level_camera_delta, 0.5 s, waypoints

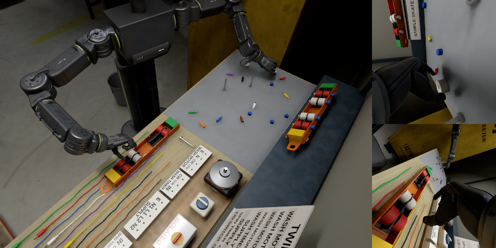R -207 777 463, 43 88 -19, 63 -14 76, 31, tips 13 10 105, 13 69 106, 5 37 62, -8 33 55, -18 32 50. L 469 853 1028, 57 71 42, -59 0 81, 33, tips 13 -8 105, 13 -71 105, 5 -36 62, -9 -34 55, -18 -33 50. Base. Camera 1748, 1 79 61, 100 -1 0

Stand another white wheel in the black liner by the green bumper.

R500500500t500499500i500500500m500500500r500500499l500500500 L518523513500500500493t500496500i500506500m500500500l500500500 B500500500
